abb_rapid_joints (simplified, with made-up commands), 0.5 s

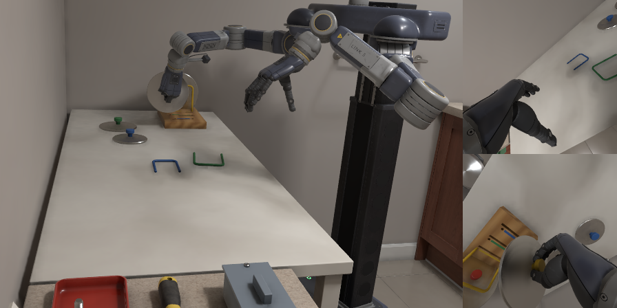R joints 67 88 -93 86 61 -94 -61, 444 -511 145, -8 -90 -43, 16 41 -90, 18, tips 15 25 124, 23 55 125, 6 62 125, -10 43 56, -22 41 51. L joints 56 79 -62 117 69 -91 34, 455 182 237, 0 0 -100, -95 30 0, 96, tips 15 12 123, 21 -106 124, 4 -106 125, -13 -107 122, -28 -104 102. Torso joints 584. Base. Camera 1179 1227 487, -49 -82 -29, -87 49 7
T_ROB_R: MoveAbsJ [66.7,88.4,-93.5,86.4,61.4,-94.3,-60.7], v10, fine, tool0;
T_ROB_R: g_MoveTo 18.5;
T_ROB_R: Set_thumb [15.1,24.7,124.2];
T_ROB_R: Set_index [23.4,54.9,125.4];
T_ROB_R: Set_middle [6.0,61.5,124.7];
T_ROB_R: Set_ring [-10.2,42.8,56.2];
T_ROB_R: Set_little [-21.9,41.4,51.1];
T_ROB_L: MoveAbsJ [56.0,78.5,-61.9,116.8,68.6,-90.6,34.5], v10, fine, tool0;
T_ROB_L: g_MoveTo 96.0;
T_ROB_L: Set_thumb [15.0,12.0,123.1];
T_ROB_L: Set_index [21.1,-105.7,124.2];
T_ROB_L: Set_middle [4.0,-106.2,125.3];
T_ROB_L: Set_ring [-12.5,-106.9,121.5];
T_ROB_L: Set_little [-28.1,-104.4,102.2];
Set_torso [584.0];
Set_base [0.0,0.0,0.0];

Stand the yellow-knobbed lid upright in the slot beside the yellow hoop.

T_ROB_R: MoveAbsJ [82.0,91.3,-109.0,96.6,49.9,-89.0,-75.8], v300, fine, tool0;
T_ROB_R: g_MoveTo 3.9;
T_ROB_R: Set_thumb [16.2,43.3,119.3];
T_ROB_R: Set_index [21.5,46.4,122.0];
T_ROB_R: Set_middle [5.7,51.5,120.0];
T_ROB_R: Set_ring [-10.6,42.3,55.7];
T_ROB_R: Set_little [-21.5,41.4,51.1];
T_ROB_L: MoveAbsJ [56.0,78.5,-62.0,116.7,68.5,-90.5,34.4], v10, fine, tool0;
Set_base [0.0,-0.1,0.0];
